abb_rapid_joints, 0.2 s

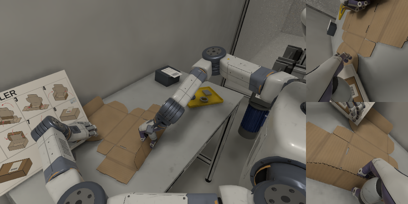R joints 88 26 -107 114 53 -78 101, 480 -45 22, -16 1 -99, 98 -9 -16, 0, tips 12 36 123, 21 46 122, 4 51 123, -13 54 121, -28 58 110. L joints 74 28 -79 54 113 -58 -96, 705 133 34, 40 -7 -91, 19 98 0, 96, tips 15 37 106, 21 -130 107, 4 -130 108, -13 -130 105, -31 -124 85. Torso joints 685. Base. Camera 171 491 675, 41 -71 -57, -84 -54 7
T_ROB_R: MoveAbsJ [88.1,26.5,-107.1,113.7,52.6,-78.2,100.8], vmax, fine, tool0;
T_ROB_R: g_MoveTo 0.0;
T_ROB_R: Set_thumb [12.4,35.6,122.9];
T_ROB_R: Set_index [21.5,46.3,122.4];
T_ROB_R: Set_middle [4.2,50.5,122.5];
T_ROB_R: Set_ring [-12.6,53.7,121.3];
T_ROB_R: Set_little [-28.0,58.3,110.3];
T_ROB_L: MoveAbsJ [73.9,28.1,-79.1,54.4,112.8,-57.9,-95.9], vmax, fine, tool0;
T_ROB_L: g_MoveTo 96.0;
T_ROB_L: Set_thumb [15.1,36.8,106.1];
T_ROB_L: Set_index [21.2,-129.8,107.3];
T_ROB_L: Set_middle [3.9,-130.0,108.3];
T_ROB_L: Set_ring [-12.9,-130.5,104.5];
T_ROB_L: Set_little [-30.6,-124.1,84.6];
Set_torso [685.2];
Set_base [0.0,0.0,0.0];

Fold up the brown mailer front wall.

T_ROB_R: MoveAbsJ [87.8,25.9,-107.3,112.4,51.8,-78.3,101.3], vmax, fine, tool0;
T_ROB_R: Set_thumb [21.1,74.2,102.2];
T_ROB_R: Set_index [19.0,33.7,115.1];
T_ROB_R: Set_middle [4.2,46.1,119.7];
T_ROB_R: Set_ring [-11.5,49.3,119.3];
T_ROB_R: Set_little [-26.9,51.8,108.3];
T_ROB_L: MoveAbsJ [73.9,27.5,-79.0,53.2,113.1,-58.2,-96.6], vmax, fine, tool0;
T_ROB_L: Set_thumb [14.5,36.8,106.3];
T_ROB_L: Set_index [21.3,-129.8,107.3];
T_ROB_L: Set_middle [3.8,-129.7,108.6];
T_ROB_L: Set_ring [-12.9,-130.7,104.4];
T_ROB_L: Set_little [-30.8,-124.9,83.4];
Set_base [0.0,-0.1,0.0];
